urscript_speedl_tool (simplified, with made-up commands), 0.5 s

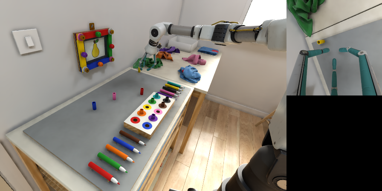R 49 440 1028, -18 95 27, 19 31 -93, 40, tips 0 -26 200, 23 13 200, -23 14 200. Base. Camera 529, 5 56 83, 100 -9 0

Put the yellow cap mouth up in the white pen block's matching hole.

speedl(in_tool([-0.017, -0.115, 0.067, 0.25, -0.11, 0.04]), a=5)
rq_move(198)
set_thumb([0.000, 0.000, 0.000])
set_index([0.000, 0.000, 0.000])
set_middle([0.000, 0.000, 0.000])
set_base([0.000, 0.000, 0.000])
